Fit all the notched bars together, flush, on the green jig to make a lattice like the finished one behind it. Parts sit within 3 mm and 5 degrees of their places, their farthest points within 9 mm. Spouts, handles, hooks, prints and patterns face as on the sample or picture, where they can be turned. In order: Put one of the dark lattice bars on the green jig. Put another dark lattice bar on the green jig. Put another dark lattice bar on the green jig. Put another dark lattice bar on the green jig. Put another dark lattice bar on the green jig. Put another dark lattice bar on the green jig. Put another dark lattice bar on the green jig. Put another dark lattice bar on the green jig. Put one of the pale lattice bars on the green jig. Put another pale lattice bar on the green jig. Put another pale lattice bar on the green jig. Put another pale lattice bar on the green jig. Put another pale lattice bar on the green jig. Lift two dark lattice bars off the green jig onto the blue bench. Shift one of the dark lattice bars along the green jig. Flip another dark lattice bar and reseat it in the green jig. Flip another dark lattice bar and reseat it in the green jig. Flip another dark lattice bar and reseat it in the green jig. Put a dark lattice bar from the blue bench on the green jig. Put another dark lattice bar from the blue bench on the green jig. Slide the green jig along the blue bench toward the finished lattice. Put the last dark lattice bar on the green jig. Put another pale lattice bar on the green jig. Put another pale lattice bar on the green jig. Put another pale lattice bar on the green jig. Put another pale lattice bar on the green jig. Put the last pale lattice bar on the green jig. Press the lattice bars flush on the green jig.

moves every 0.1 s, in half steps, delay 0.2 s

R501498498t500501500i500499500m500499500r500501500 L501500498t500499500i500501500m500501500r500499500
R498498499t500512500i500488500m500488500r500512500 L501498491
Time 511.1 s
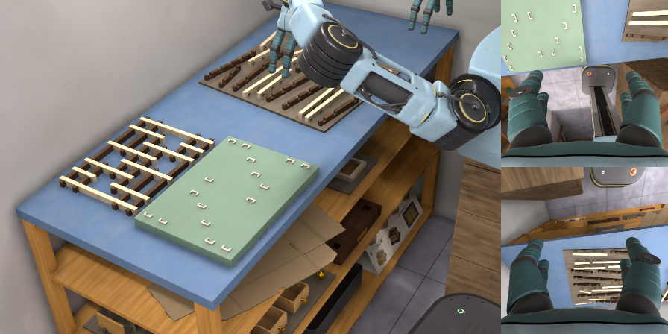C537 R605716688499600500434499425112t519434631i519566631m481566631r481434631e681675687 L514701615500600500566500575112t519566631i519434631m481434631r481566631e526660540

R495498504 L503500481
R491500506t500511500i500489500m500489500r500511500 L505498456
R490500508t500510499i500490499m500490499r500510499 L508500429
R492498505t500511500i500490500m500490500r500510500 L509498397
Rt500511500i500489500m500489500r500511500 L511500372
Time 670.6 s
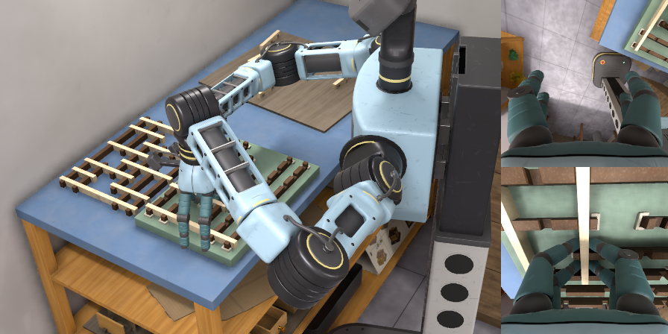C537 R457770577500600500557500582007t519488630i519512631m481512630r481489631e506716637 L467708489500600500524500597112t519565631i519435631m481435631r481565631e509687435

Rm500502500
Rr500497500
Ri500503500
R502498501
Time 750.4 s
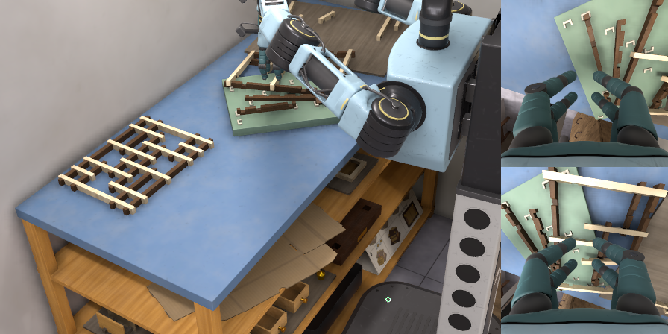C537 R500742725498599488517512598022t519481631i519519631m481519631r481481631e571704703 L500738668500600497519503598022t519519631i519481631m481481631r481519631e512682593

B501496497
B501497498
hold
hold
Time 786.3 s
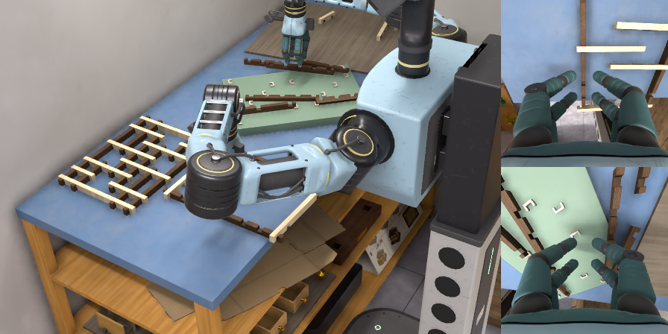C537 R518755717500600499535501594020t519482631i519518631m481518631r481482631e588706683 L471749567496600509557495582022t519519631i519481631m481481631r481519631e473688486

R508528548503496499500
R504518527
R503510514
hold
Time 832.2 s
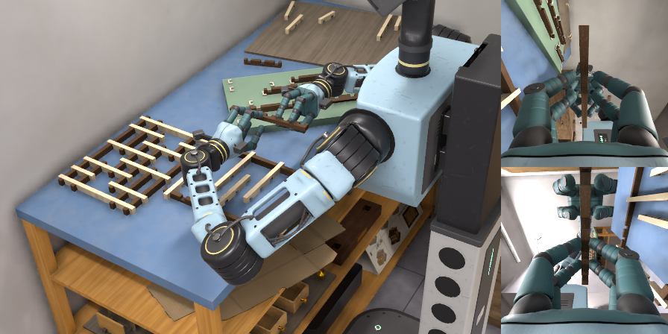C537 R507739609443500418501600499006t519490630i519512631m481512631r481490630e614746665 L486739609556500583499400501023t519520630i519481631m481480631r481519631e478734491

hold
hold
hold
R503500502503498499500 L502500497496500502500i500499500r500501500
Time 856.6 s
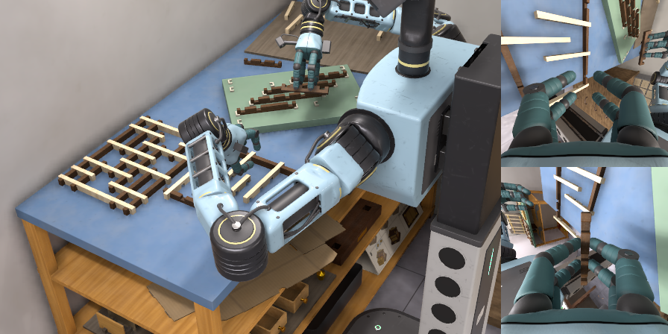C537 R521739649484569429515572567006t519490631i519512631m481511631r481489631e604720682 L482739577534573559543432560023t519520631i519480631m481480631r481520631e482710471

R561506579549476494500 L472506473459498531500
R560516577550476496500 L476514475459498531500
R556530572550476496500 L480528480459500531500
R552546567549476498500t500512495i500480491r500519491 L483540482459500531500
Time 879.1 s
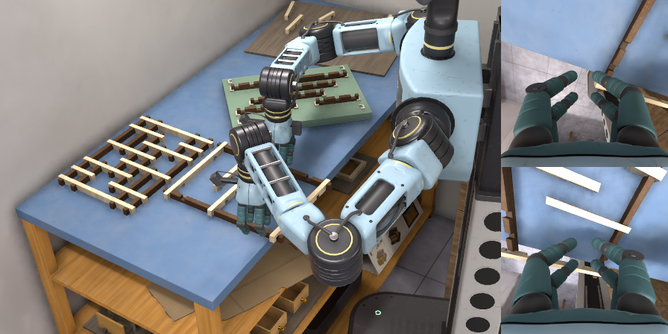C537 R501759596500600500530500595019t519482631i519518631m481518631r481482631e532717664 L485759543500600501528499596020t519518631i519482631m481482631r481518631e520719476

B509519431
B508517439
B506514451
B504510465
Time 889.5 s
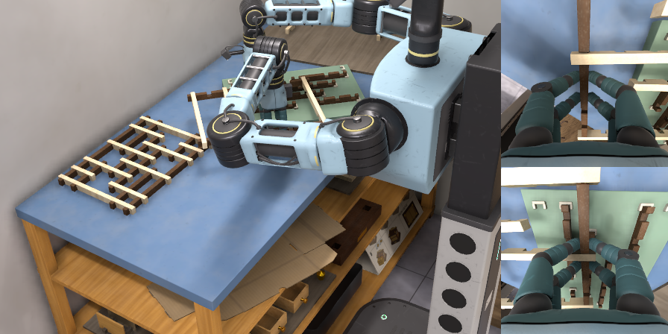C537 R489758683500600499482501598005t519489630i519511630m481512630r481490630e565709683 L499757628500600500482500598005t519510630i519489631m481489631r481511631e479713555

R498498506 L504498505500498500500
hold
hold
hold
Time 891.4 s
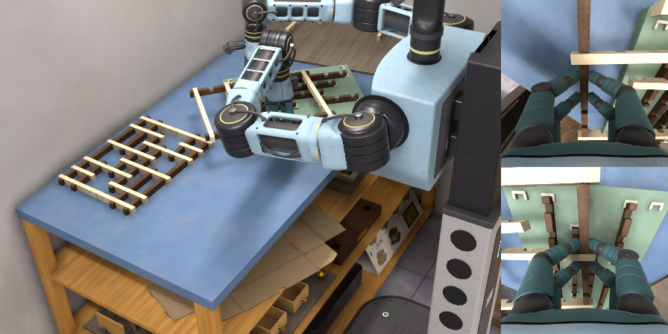C537 R490758690500600500479500598005t519489630i519511630m481512630r481490630e567708685 L503757636500600500478500598005t519510630i519489631m481489631r481511631e482713563

B500495497
B501495498
B501494498
B500494498
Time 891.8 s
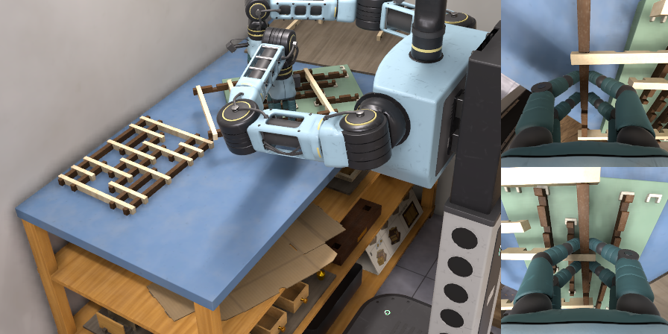C537 R493758693500600500479500598005t519489630i519511630m481512630r481490630e569708687 L505757638500600500479500598005t519510630i519489631m481489631r481511631e483713565

B500494497
B500495497
B501495498
Lt500483491 B500495498
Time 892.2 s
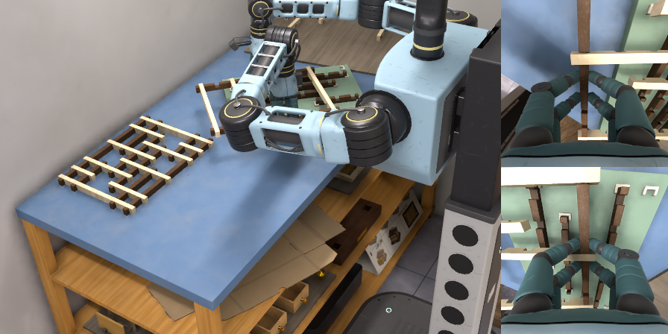C537 R495758695500600500480500598005t519489630i519511630m481512630r481490630e571708689 L506757641500600500479500598005t519510630i519489631m481489631r481511631e484713568

Rt500517492i500473484 B500494498
B500495498
B501495498
B500496498
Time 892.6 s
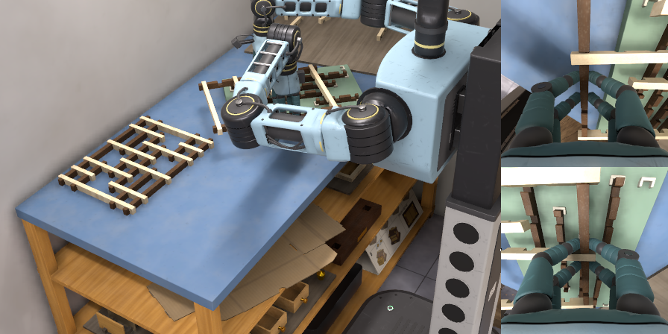C537 R496758698500600500481500598005t519489630i519511630m481512630r481490630e573708691 L508757643500600500480500598005t519511630i519489631m481489631r481511631e486713571

B500496498
B500496498
B501496499
B500497499
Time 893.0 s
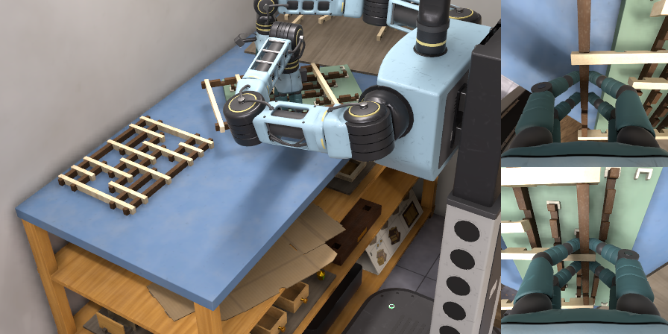C537 R498758700500600500481500598006t519489630i519511630m481512630r481490630e574708693 L509757645500600500480500598005t519511630i519489631m481489631r481511631e486713573

B500498499
B500498499
hold
hold
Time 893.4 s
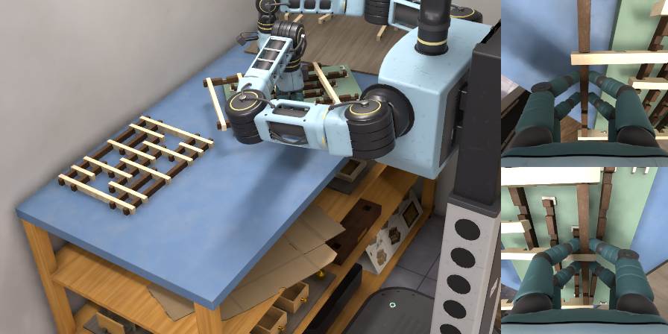C537 R499758702500600500482500598006t519489630i519511630m481512630r481490630e575708694 L510757647500600500481500598005t519511630i519489631m481489631r481511631e487713574

hold
B500499499
B500498499
B500497499
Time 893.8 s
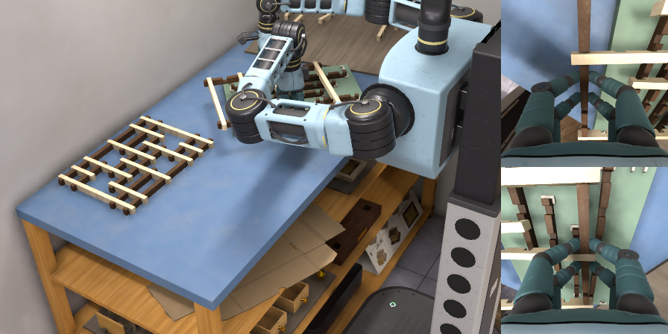C537 R500758702500600500482500598006t519489630i519511630m481512630r481490630e576708694 L510757647500600500481500598005t519511630i519489631m481489631r481511631e487713575

B500495498
B501493497
B501492497
B501491496
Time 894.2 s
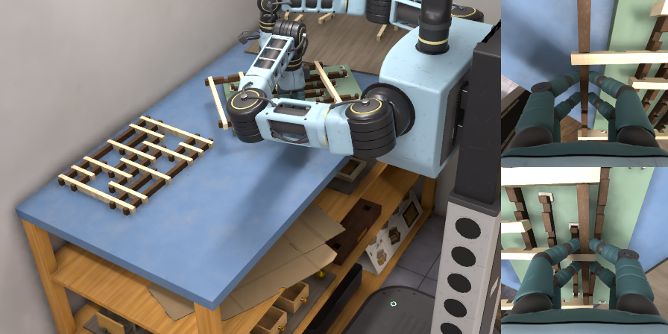C537 R501758703500600500482500598006t519489630i519511630m481512630r481490630e577708695 L511757648500600500481500598005t519511630i519489631m481489631r481511631e488713576

B500490496
B500490495
B500490496
B501489495
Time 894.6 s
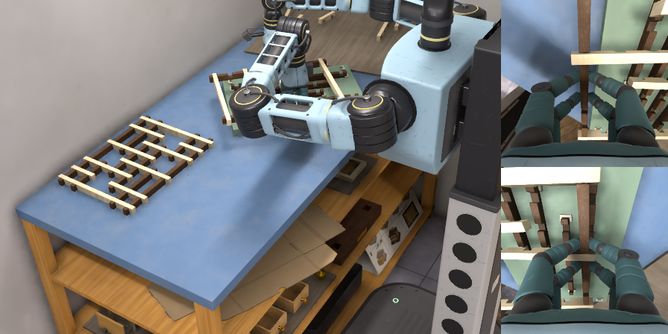C537 R504758707500600500483500599006t519489630i519511630m481512630r481490630e580708699 L514757652500600500482500598005t519511630i519489631m481489631r481511631e490713580

B501489496
B501490496
B500491496
B500492496
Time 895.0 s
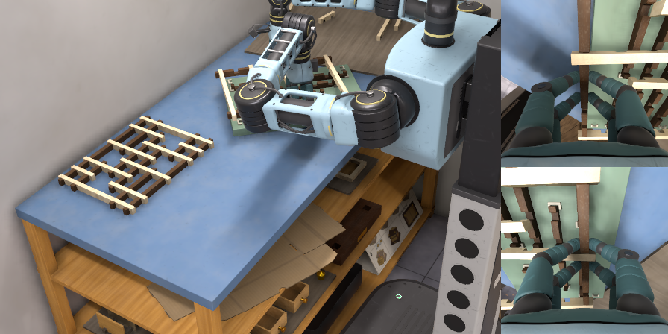C537 R508758712500600500484500599006t519489630i519511630m481512630r481490630e584708703 L517757657500600500484500599005t519511630i519489631m481489631r481511631e492713585

B500494497
B501495498
B501496499
hold
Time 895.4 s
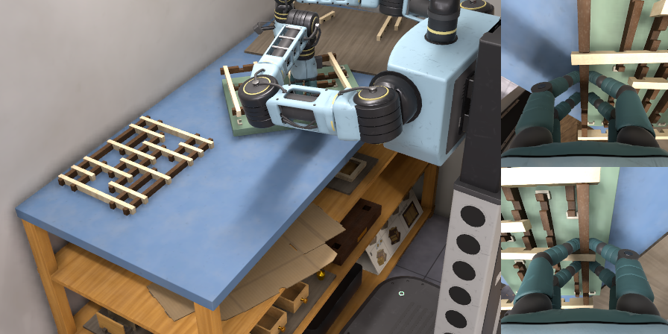C537 R511758716500600500485500599006t519489630i519511630m481512630r481490630e587708705 L520757661500600500485500599005t519511630i519489631m481489631r481511631e494713589

B500499499
B500497498
B500495497
B500492497
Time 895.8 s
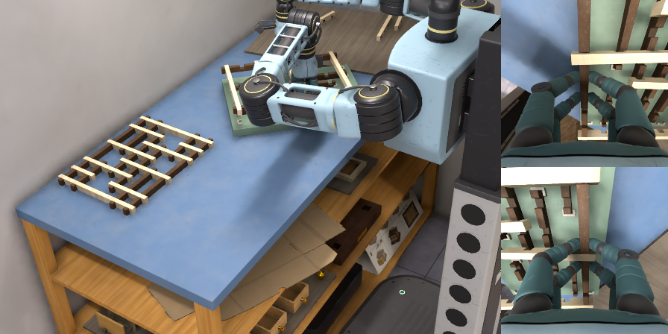C537 R512758717500600500486500599006t519489630i519511630m481512630r481490630e588708707 L520757662500600500485500599005t519511630i519489631m481489631r481511631e494713591

Lt500483492m500530480 B500491496
B500491497
B501493497
B501495498
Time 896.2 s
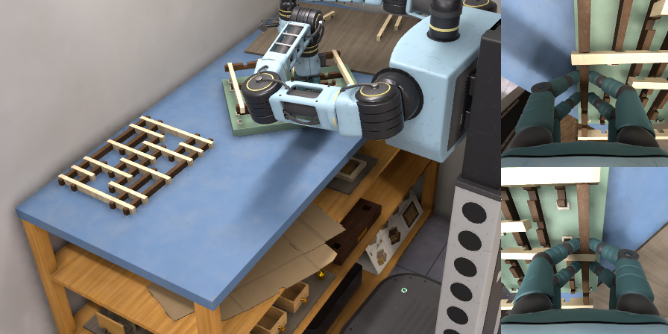C537 R515758720500600500487500599006t519489630i519511630m481512630r481490630e590708709 L523757665500600500486500599005t519511630i519489631m481489631r481511631e496713594

hold
hold
hold
hold
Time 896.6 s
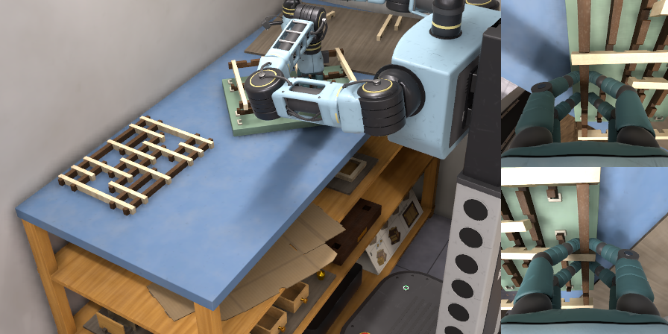C537 R517758723500600500487500599006t519489630i519511630m481512630r481490630e592708711 L525757668500600500487500599005t519511630i519489631m481490630r481511631e497713596

L501498498
hold
R502500497 L499502497
R502504494 L498506496
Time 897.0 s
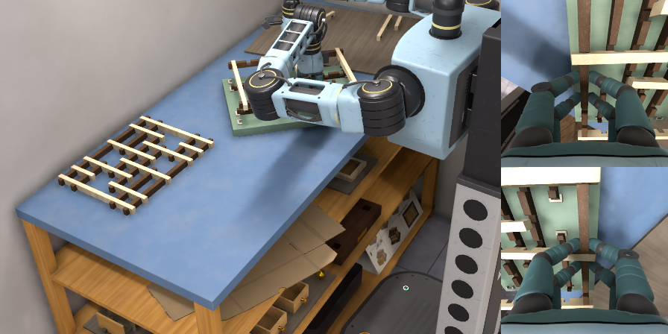C537 R517758723500600500487500599006t519489630i519511630m481512630r481490630e592708711 L524757667500600500487500599005t519511630i519489631m481490630r481511631e497713596

R502508494502502501500 L496512495
R502512494 L496514495
R502514494500502500500 L496514495500502500500
R502514494 L498514496
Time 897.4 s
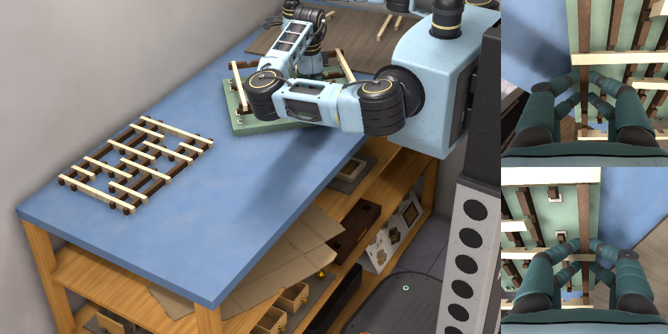C537 R517759722500600500487500599006t519489630i519511630m481512630r481490630e592708711 L524758667500600500487500599005t519511630i519489631m481490631r481511631e497713596

R500510496
R500506496 L499506497
hold
hold
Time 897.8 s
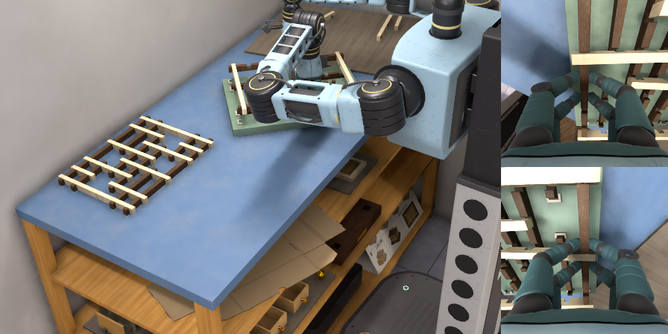C537 R517761722500600500488500599006t519489630i519511630m481512630r481490630e592709711 L524761667500600500488500599005t519511630i519489631m481489631r481511631e497714595

L501500498
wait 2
R502500497 L501502498
R502502497 L503504499
R501508498i500473485m500470481r500529482 L503510499500498500500
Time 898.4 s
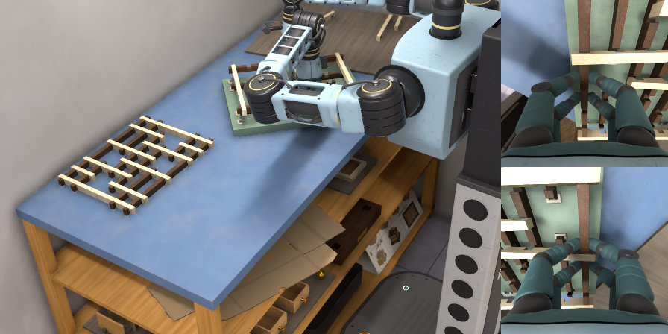C537 R517762722500600500488500599006t519490630i519511630m481512630r481490630e592710711 L523761667500600500488500599005t519511630i519489631m481489631r481511631e497715595

R501510498500498500500 L502512501r500469480
R501514498 L500514500
R502514497 L501516498
R502514497 L501516498
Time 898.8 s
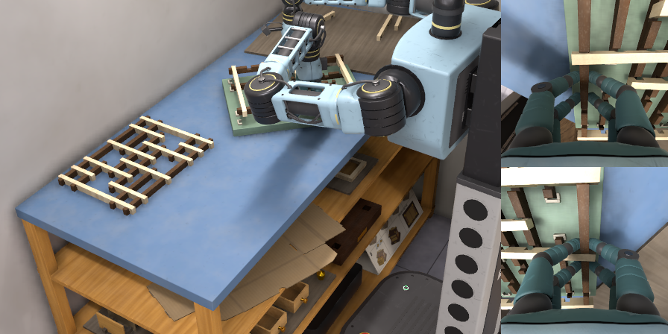C537 R517763722500600500488500599006t519489630i519511630m481512630r481490630e592710711 L524763667501600500487500599005t519511630i519489631m481489631r481511631e497715595

R500514496 L501516498
R500512496 L501512498
R500510496 L499510497
R502506497 L499508497
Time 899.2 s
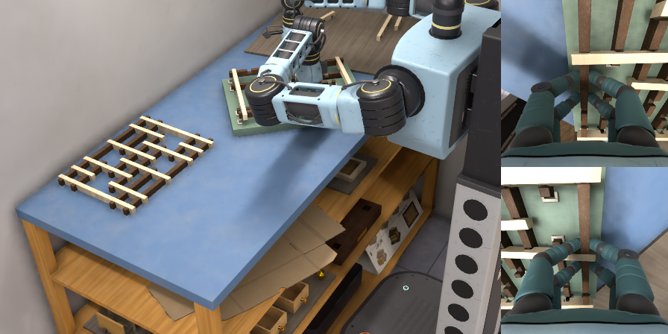C537 R517765722501600500488500599006t519490630i519511630m481512630r481490630e592711711 L524765667501600500487500599005t519511630i519489631m481489631r481511631e497716595

R502504497
hold
hold
hold
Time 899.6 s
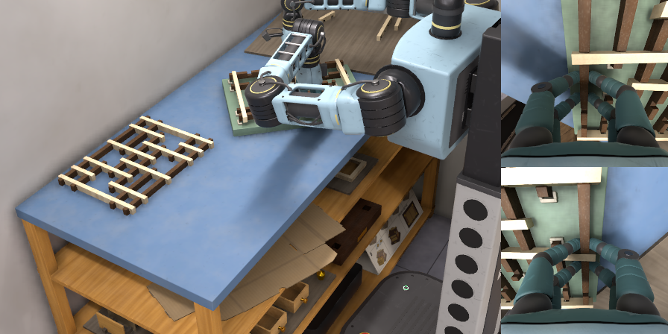C537 R517767722501600500488500599006t519490630i519511630m481512630r481490630e592712710 L524767667501600500487500599005t519511630i519489631m481489631r481511631e497717595

R501500498 L500500500
R501502498 L500504500
R501504498 L500506500
R502506497 L500506500
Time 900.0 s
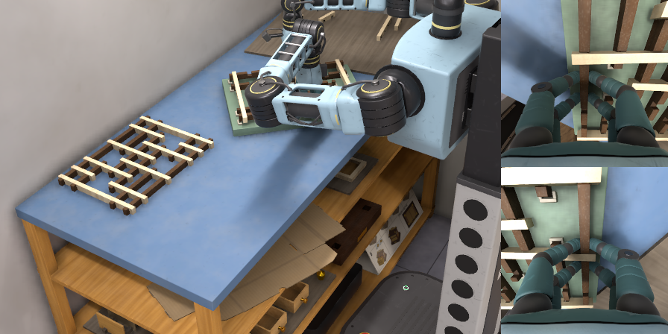C537 R517767722501600500488500599006t519490630i519511630m481512630r481490630e592712710 L524767667501600500487500599005t519511630i519489631m481489631r481511631e497717595

R502506497 L500506500
R502506497 L500506500
R499506497 L500506500
L500506500
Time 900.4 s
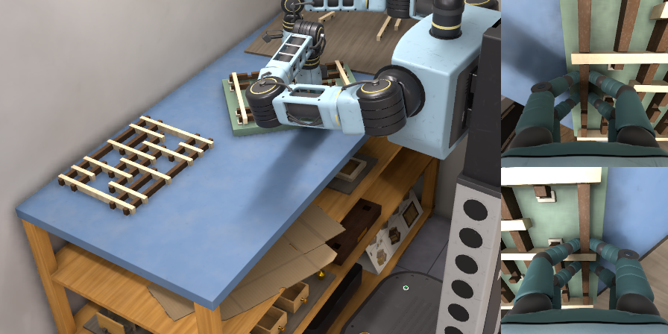C537 R517769722501600500488500599006t519490630i519511630m481512630r481490630e592712710 L524768667500600500487500599005t519511630i519489631m481489631r481511631e498717595

R499504497 L500506500
R502504497
L500506500
hold
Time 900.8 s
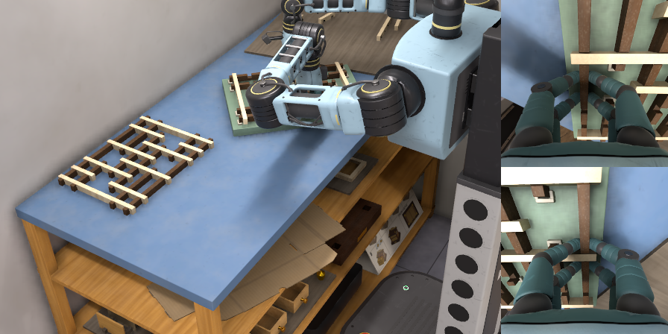C537 R517770722500600500488500599006t519490630i519511630m481512630r481490630e592713710 L524769667500600500487500599005t519511630i519489631m481489631r481511631e498718595

hold
R501504498 L500504500
R501506498 L500506500
hold
hold
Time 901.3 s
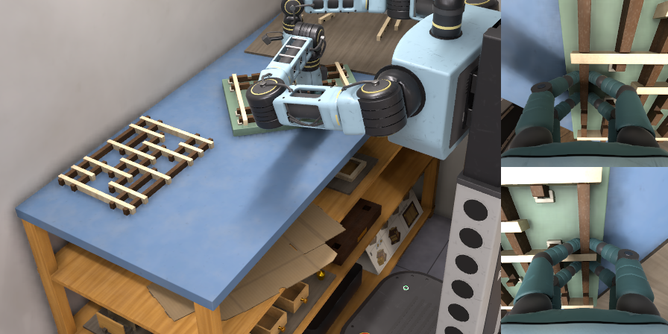C537 R517770722500600500488500599006t519490630i519511630m481512630r481490630e592713710 L524769667500600500487500599005t519511630i519489631m481489631r481511631e498718595

R501504498 L500504500
R501502498 L500502500t500488495i500524487m500524486r500476487
Lt500496498i500508496m500509496r500491496
Lt500501500i500499500m500499500r500501500
Lt500503500i500497500m500497500r500503500
Lt500505500i500496500m500496500r500505500
hold
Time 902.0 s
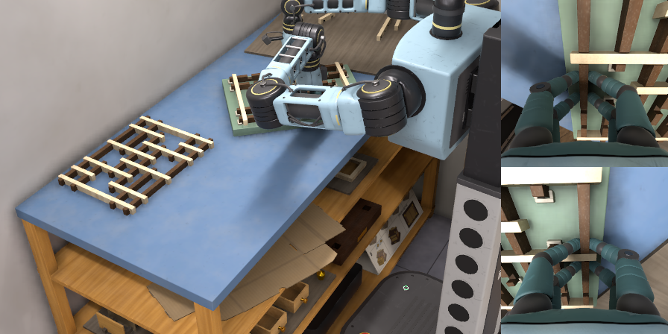C537 R517770722501600500488500599006t519490630i519511630m481512630r481490630e592713710 L524769667500600500487500599009t519512630i519487631m481487631r481512631e498718595

Li500497500
Lm500498500
L499498497
L499490497i500498500r500501500
L499480497i500498500
L499468497r500501500
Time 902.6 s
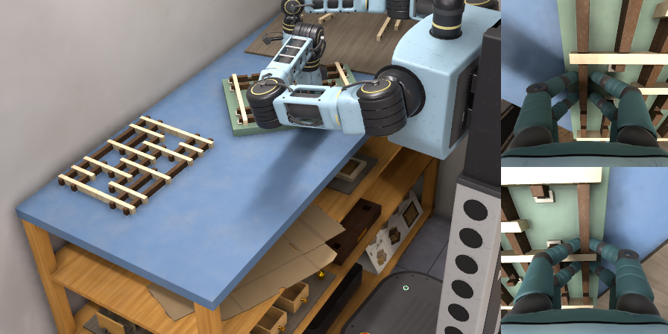C537 R517770722501600500488500599006t519490630i519511630m481512630r481490630e592713710 L524770667500600500487500599016t519516630i519484631m481484631r481516631e498718595

L497462498t500501500r500501500
L483466496t500501500m500499500r500501500
L466474495t500501500r500501500
L437484491t500501501
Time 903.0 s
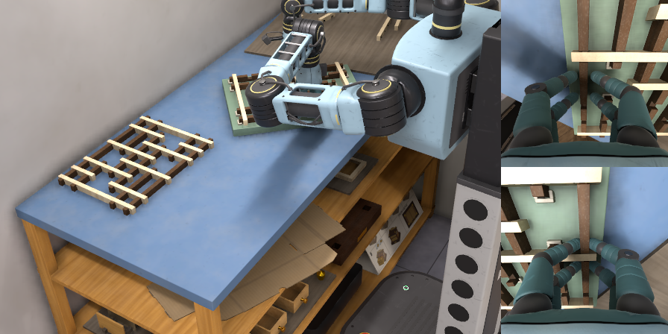C537 R517770722501600500488500599006t519490630i519511630m481512630r481490630e592713710 L523766667500600500487500599018t519516630i519482631m481483631r481517631e497716595

L412490486
L392494483
L383498482
L389498484
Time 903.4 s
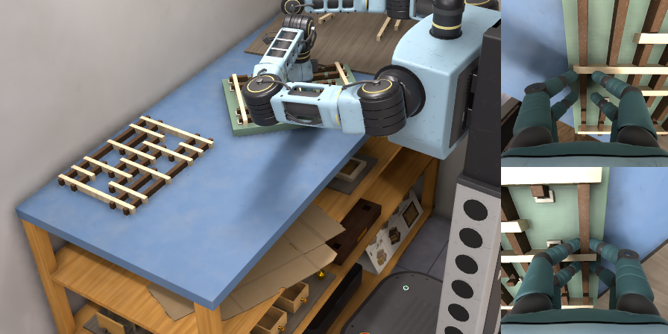C537 R517770722501600500488500599006t519490630i519511630m481512630r481490630e592713710 L516763666501600500487500599019t519518631i519482631m481482631r481517631e495714593

L401498484
L425498488
L445500489
L467500493
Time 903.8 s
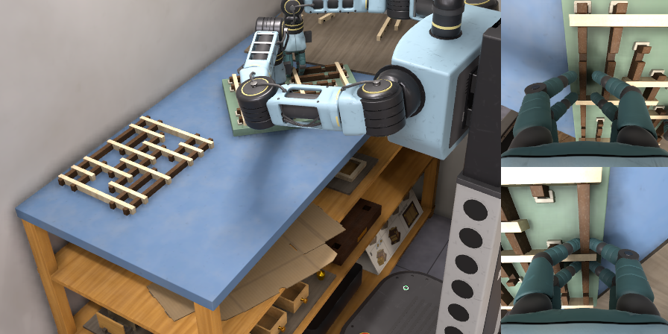C537 R517770722501600500488500599006t519490630i519511630m481512630r481490630e592713710 L498762664501600500487500599019t519518631i519482631m481482631r481517631e492713588

L482500495
hold
Rt500516493m500470480
hold
